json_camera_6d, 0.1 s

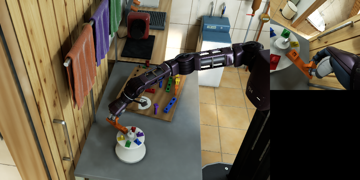R -94 133 1286, -23 57 79, -73 44 -53, 15, tips 13 23 104, 20 51 105, 5 51 105, -8 35 47, -19 36 43. Base. Camera 1093, 2 -76 -65
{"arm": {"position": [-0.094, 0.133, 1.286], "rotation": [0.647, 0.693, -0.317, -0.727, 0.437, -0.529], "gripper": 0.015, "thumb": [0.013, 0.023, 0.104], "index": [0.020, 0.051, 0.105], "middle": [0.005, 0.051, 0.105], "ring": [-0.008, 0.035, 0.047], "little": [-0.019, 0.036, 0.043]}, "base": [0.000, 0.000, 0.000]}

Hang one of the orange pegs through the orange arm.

{"arm": {"position": [-0.094, 0.149, 1.299], "rotation": [0.647, 0.693, -0.317, -0.727, 0.436, -0.530], "gripper": 0.001, "thumb": [0.014, 0.037, 0.099], "index": [0.019, 0.043, 0.102], "middle": [0.005, 0.044, 0.102], "ring": [-0.008, 0.035, 0.047], "little": [-0.018, 0.036, 0.043]}, "base": [0.000, 0.000, 0.000]}
